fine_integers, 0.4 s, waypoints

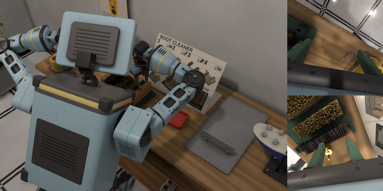R 476 -70 889, 0 1 -100, 85 -53 0, 48. L 359 281 946, -1 0 -100, 0 100 0, 110. Base. Camera -525 -587 1955, 62 31 -72, 43 -90 -3
47641,-6980,88874,-27461,-15180,-111,4813,35855,28124,94648,11,-31339,-28,11000,0,0,0

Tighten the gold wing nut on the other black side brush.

48494,-9942,88902,-25886,-17835,-181,4762,35840,28093,94657,11,-31339,-30,11000,-1,-2,0
